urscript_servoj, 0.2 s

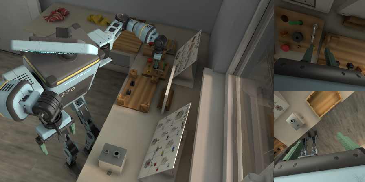R joints 0 141 39 91 136 -93 30, 450 -309 457, 0 0 -100, 0 -100 0, 110. L joints 107 119 -95 109 90 -80 16, 211 641 133, 1 -1 -100, 44 -90 1, 35. Torso joints 446. Base. Camera 935 -489 1234, -42 54 -72, 74 67 7
servoj([-0.0031, 2.4643, 0.6856, 1.5879, 2.3798, -1.6293, 0.5288]) # right
rq_move(0) # right
servoj([1.8694, 2.0747, -1.6524, 1.8940, 1.5667, -1.4038, 0.2759]) # left
rq_move(173) # left
set_torso([0.446])
set_base([0.000, 0.000, 0.0000])

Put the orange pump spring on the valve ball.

servoj([0.0000, 2.4653, 0.6866, 1.5859, 2.3806, -1.6331, 0.5287]) # right
servoj([1.8671, 2.0962, -1.6886, 1.7174, 1.5892, -1.3589, 0.0741]) # left
set_torso([0.444])
set_base([0.000, 0.000, -0.0004])
